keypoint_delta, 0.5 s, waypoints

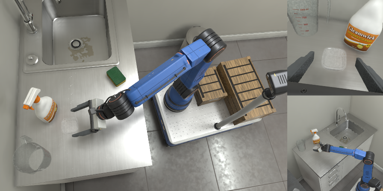R -219 1052 245, -77 63 -12, -15 -1 99, 108. Camera 2037, 9 93 35, 100 -9 0

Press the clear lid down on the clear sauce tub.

R539459506498497500498499500
